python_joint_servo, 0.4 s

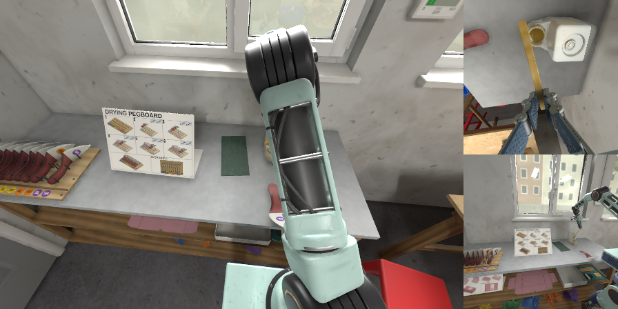R joints -24 46 -29 74 -8 61 88, 646 -52 269, 8 -46 -89, 99 17 0, 13. Torso joints 408. Base. Head 6 49. Camera -2 143 762, 66 7 -75, 10 -99 0
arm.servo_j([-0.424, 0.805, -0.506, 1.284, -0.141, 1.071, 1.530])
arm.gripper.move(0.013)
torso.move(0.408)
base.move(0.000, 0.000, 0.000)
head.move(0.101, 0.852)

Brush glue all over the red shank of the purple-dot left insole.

arm.servo_j([-0.607, 0.953, -0.644, 1.238, -0.312, 1.095, 1.737])
arm.gripper.move(0.009)
head.move(0.098, 0.850)
